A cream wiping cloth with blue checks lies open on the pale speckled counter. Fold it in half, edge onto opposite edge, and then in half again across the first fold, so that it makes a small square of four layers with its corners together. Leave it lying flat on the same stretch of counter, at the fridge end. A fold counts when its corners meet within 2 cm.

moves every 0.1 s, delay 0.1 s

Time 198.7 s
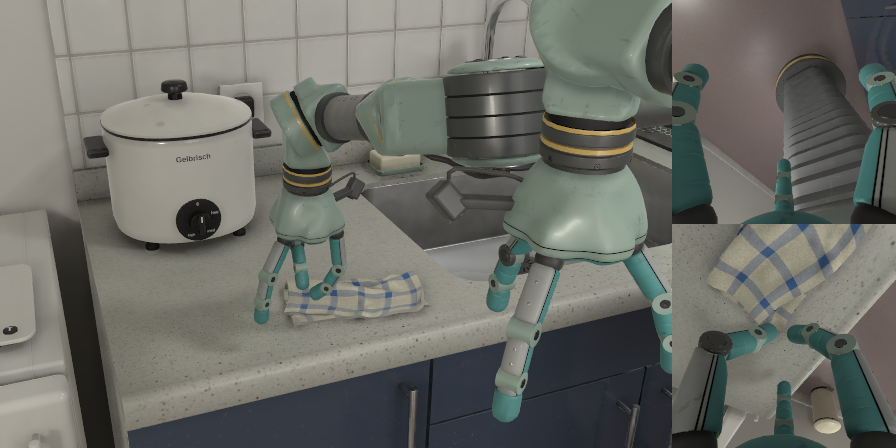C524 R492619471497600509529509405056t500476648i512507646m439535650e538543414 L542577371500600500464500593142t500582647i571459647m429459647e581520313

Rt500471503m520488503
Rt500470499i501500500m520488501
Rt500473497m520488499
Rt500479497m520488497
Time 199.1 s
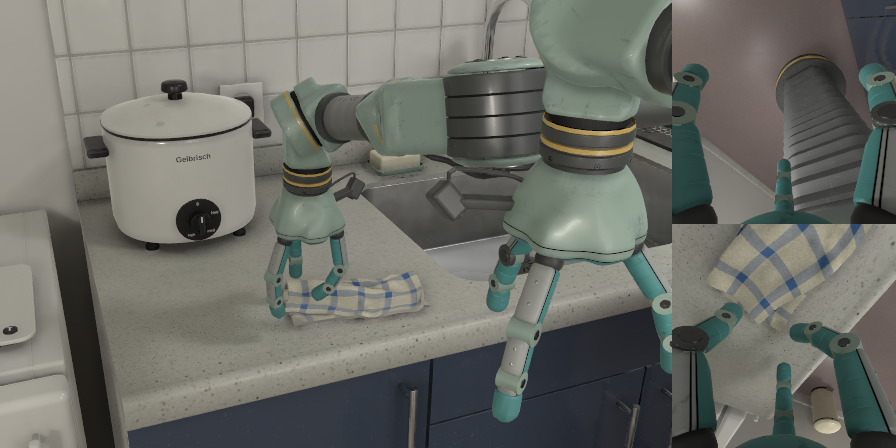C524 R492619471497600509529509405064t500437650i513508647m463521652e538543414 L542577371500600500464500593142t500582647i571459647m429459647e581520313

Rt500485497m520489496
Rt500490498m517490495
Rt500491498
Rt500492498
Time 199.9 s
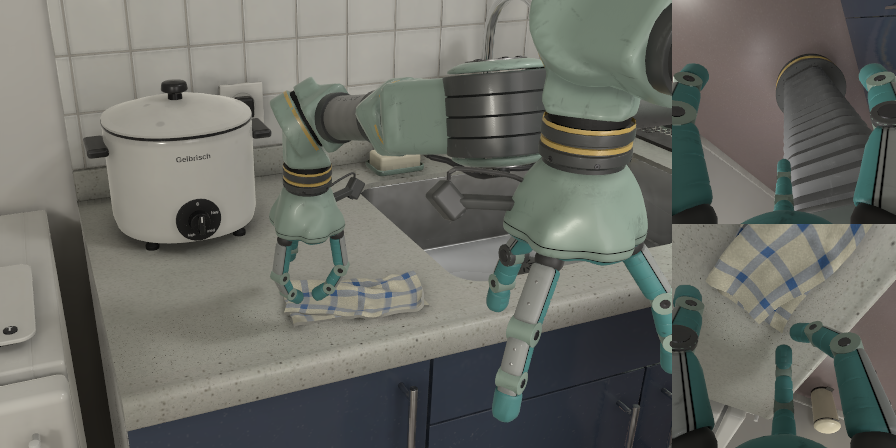C524 R492619471497600509529509405064t500411644i513508647m486508646e538543414 L542577371500600500464500593142t500582647i571459647m429459647e581520313

R501514500500505500500
R500519500500506500500
R500520500500506500500
R501518500500505500500
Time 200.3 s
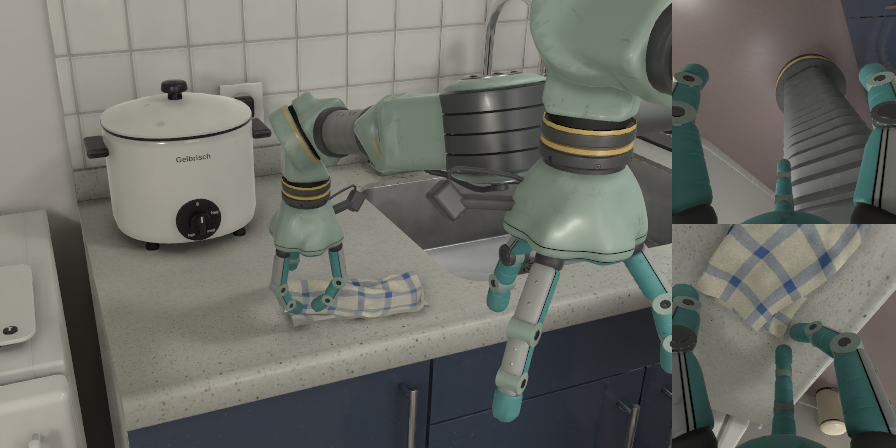C524 R491625471498600509523509403064t500411644i513508647m486508646e538548415 L542577371500600500464500593142t500582647i571459647m429459647e581520313

R501515500
hold
R502503500
hold
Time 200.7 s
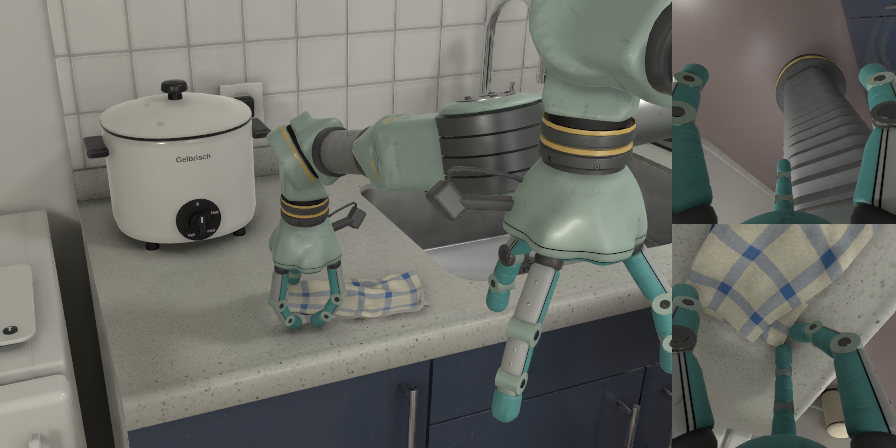C524 R491629471498600509521509403064t500411644i513508646m486507646e537551415 L542577371500600500464500593142t500582647i571459647m429459647e581520313

hold
R501501500
Ri501501501
Ri502501502
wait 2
Rt500510502i503502503
hold
Rt500511501i504503502
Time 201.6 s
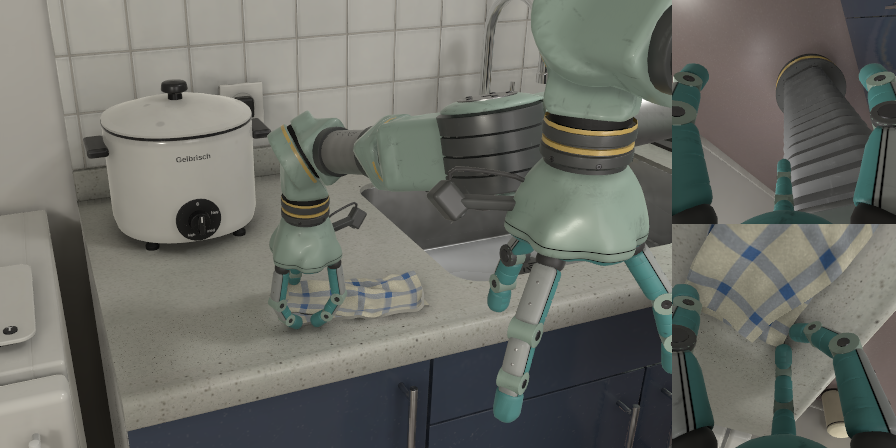C524 R491629471498600509521509403060t500416646i513507647m486507646e537551415 L542577371500600500464500593142t500582647i571459647m429459647e581520313

Rt500514501i505504502
Rt500513501i506504501
Rt500509500
Ri506504501
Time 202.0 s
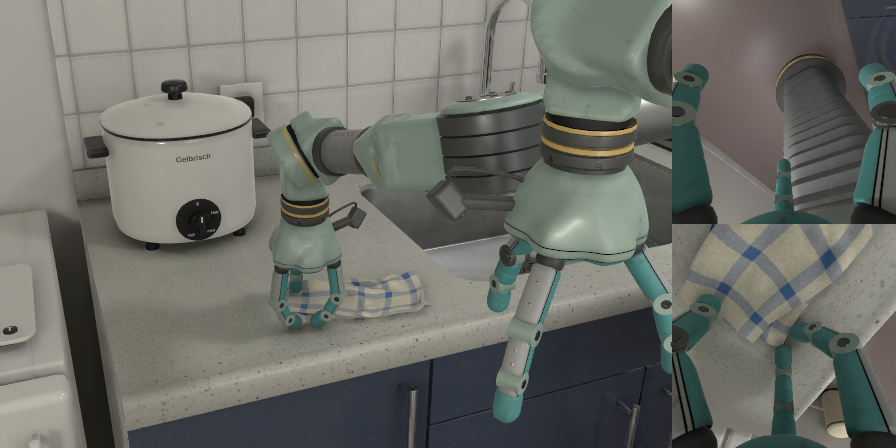C524 R491629471498600509521509403050t500432647i513508646m487507646e537552415 L542577371500600500464500593142t500582647i571459647m429459647e581520313

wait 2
Rt500498502i503503503
Rt500497502i502502504
Rt500496502i499500503
Rt500493500i498499503
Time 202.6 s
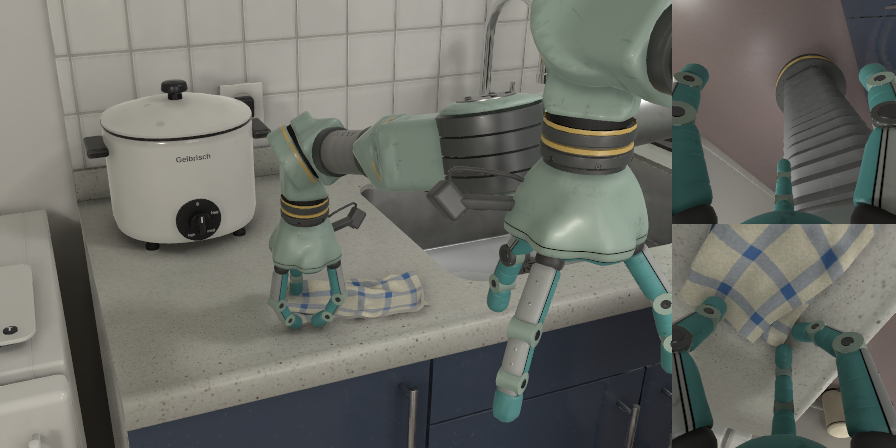C524 R491629471498600509521509403050t500432648i514508647m487507646e537551415 L542577371500600500464500593142t500582647i571459647m429459647e581520313

Rt500492499i499499501
Rt500491498i500499500
Rt500491499i501499499
Rt500492499i502500498
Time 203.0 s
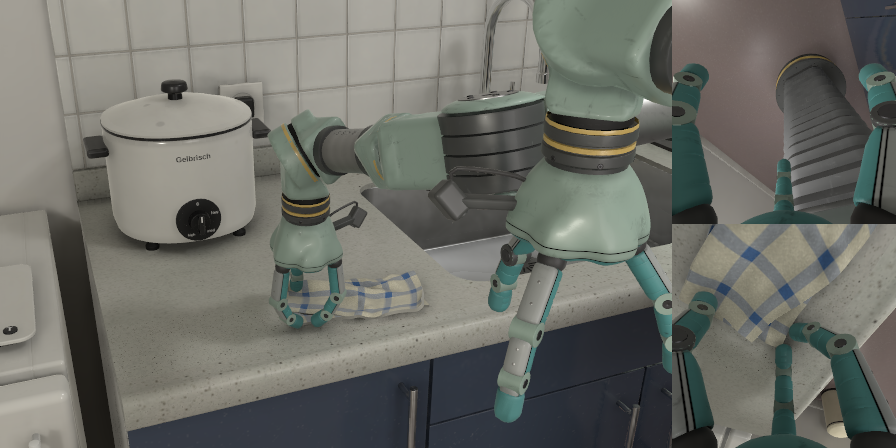C524 R491629471498600509521509403056t500422647i513507648m487507646e537551415 L542577371500600500464500593142t500582647i571459647m429459647e581520313

Rt500492497i502501497
Rt500494497
Rm499501502
Ri500500501
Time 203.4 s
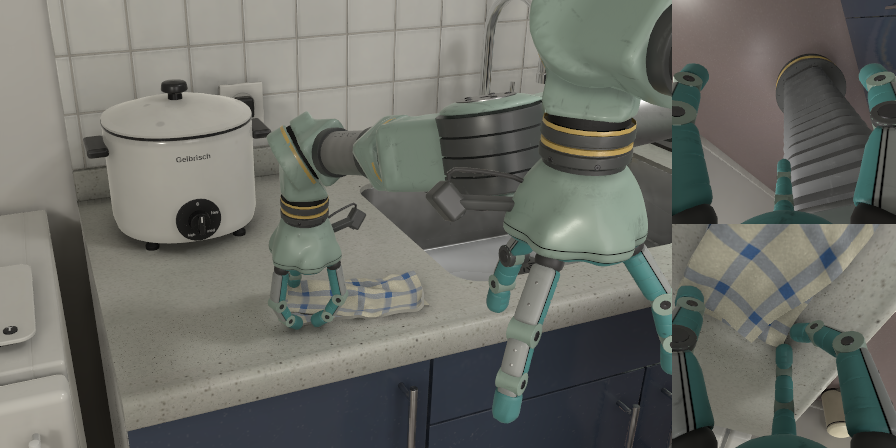C524 R491630471498600509521509403063t500412644i514508644m488507645e537552415 L542577371500600500464500593142t500582647i571459647m429459647e581520313

Ri499500502m496502504
Rm495502504
Rm493503504
R502502500498501499500m492503503
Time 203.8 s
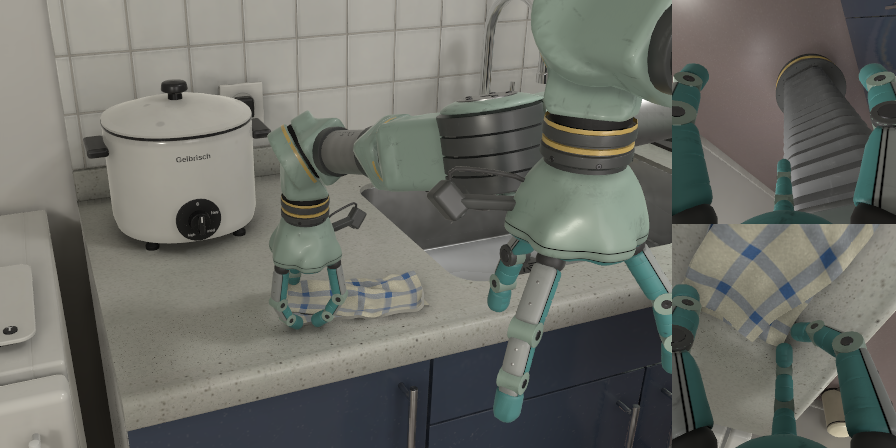C524 R491629471498600509521509403063t500411644i514508646m488507647e537551415 L542577371500600500464500593142t500582647i571459647m429459647e581520313

R501502501497501499500m491503502
R501502501496500499500m491504501
R501502501496500499500m490504501
R501501500m491504502
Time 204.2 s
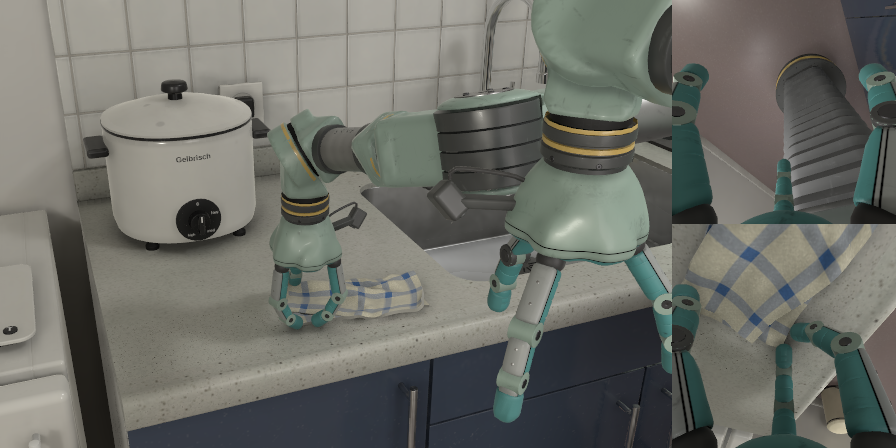C524 R491629471499600505520506402064t500411644i514508646m486508646e536551417 L542577371500600500464500593142t500582647i571459647m429459647e581520313

Ri500500501m494503503
Rm498503503
Rm503501502
Ri500500501m506500502
